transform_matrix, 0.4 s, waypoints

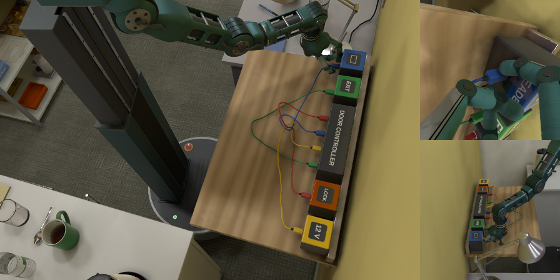R 582 245 46, 57 -15 -81, 73 -36 58, 37, tips 0 30 106, 20 12 149, -23 14 151. Base. Camera 467 -626 1207, -21 41 -89, 98 15 -16
matrix: 0.381 0.728 0.570 0.582 0.920 -0.361 -0.154 0.245 0.094 0.583 -0.807 0.046; gripper: 0.037; thumb: 0.000 0.030 0.106; index: 0.020 0.012 0.149; middle: -0.023 0.014 0.151
base: 0.000 0.000 0.000

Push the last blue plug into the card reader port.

matrix: 0.381 0.727 0.571 0.583 0.920 -0.362 -0.154 0.245 0.095 0.584 -0.807 0.046; gripper: 0.054; index: 0.039 0.023 0.154; middle: -0.027 0.015 0.152
